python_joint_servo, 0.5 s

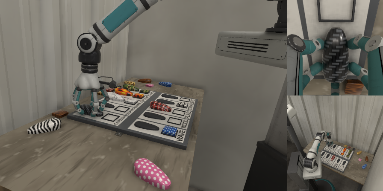R joints -70 74 58 0 47 -22, 294 636 31, 0 0 -100, -3 100 0, 65, tips 0 -43 147, 43 -12 147, 20 27 145, -26 36 147, -30 -10 145. Torso joints 866. Base. Camera -426 639 330, 91 -28 -31, -26 -96 9
arm.servo_j([-1.216, 1.300, 1.014, 0.005, 0.826, -0.390])
arm.gripper.move(0.065)
arm.move_thumb(0.000, -0.043, 0.147)
arm.move_index(0.043, -0.012, 0.147)
arm.move_middle(0.020, 0.027, 0.145)
arm.move_ring(-0.026, 0.036, 0.147)
arm.move_little(-0.030, -0.010, 0.145)
torso.move(0.866)
base.move(0.000, 0.000, 0.000)

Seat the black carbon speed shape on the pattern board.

arm.servo_j([-1.217, 1.238, 1.079, 0.007, 0.822, -0.389])
arm.gripper.move(0.088)
arm.move_thumb(0.000, -0.053, 0.147)
arm.move_index(0.052, -0.017, 0.147)
arm.move_middle(0.029, 0.040, 0.146)
arm.move_ring(-0.033, 0.045, 0.147)
arm.move_little(-0.046, -0.015, 0.146)
